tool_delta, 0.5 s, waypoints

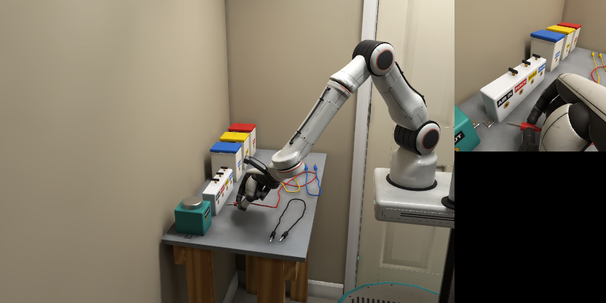R 8 727 1345, -52 85 -2, -3 0 100, 0, tips 25 50 154, 26 78 156, 9 64 89, -14 60 80, -31 59 72. Base. Camera 1624, -2 36 93, 100 4 0

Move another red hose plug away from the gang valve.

R459601476464497561501t501511495i502492495m500500500r500500500l500500500 B500500500
